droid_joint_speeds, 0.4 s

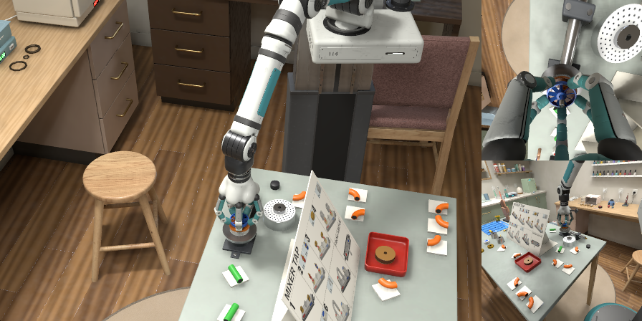R joints 33 63 76 1 42 -66, 580 -321 95, 0 0 -100, 84 54 0, 46, tips 0 -31 147, 27 -9 146, 18 25 147, -19 26 147, -29 -9 147. Torso joints 868. Base. Camera 1908 -345 1419, -76 2 -65, 2 100 0

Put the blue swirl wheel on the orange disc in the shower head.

[0.00, 0.02, -0.01, 0.00, -0.01, 0.00, 0.69, 0.000, -0.019, 0.006, 0.016, -0.004, 0.005, 0.017, 0.021, 0.008, -0.013, 0.025, 0.008, -0.025, -0.008, 0.009, 0.000, 0.000, 0.000, 0.000]
